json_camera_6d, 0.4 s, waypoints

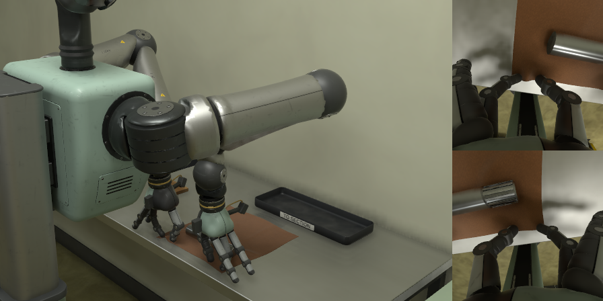R -23 266 1451, 6 92 39, 61 28 -74, 30, tips 0 -25 145, 23 102 130, 0 23 147, -23 102 130. L -157 219 1580, 7 91 40, 77 21 -60, 22, tips 0 22 144, 23 -92 137, 0 -17 145, -23 -95 135. Base. Camera 759, 1 -94 -34
{"right": {"position": [-0.023, 0.266, 1.451], "rotation": [0.788, -0.285, 0.546, 0.613, 0.278, -0.740], "gripper": 0.030, "thumb": [0.000, -0.025, 0.145], "index": [0.023, 0.102, 0.130], "middle": [0.000, 0.023, 0.147], "ring": [-0.023, 0.102, 0.130]}, "left": {"position": [-0.157, 0.219, 1.580], "rotation": [0.630, -0.354, 0.691, 0.774, 0.206, -0.599], "gripper": 0.022, "thumb": [0.000, 0.022, 0.144], "index": [0.023, -0.092, 0.137], "middle": [0.000, -0.017, 0.145], "ring": [-0.023, -0.095, 0.135]}, "base": [0.000, 0.000, 0.000]}

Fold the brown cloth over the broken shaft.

{"right": {"position": [-0.024, 0.268, 1.453], "rotation": [0.787, -0.283, 0.548, 0.614, 0.273, -0.741], "gripper": 0.019, "thumb": [0.000, -0.019, 0.145], "index": [0.023, 0.103, 0.129], "middle": [0.000, 0.018, 0.147], "ring": [-0.023, 0.104, 0.129]}, "left": {"position": [-0.156, 0.222, 1.579], "rotation": [0.632, -0.352, 0.691, 0.773, 0.217, -0.597], "gripper": 0.000, "thumb": [0.000, -0.004, 0.132], "index": [0.023, -0.089, 0.139], "middle": [0.000, 0.017, 0.126], "ring": [-0.023, -0.094, 0.137]}, "base": [0.000, 0.000, 0.000]}
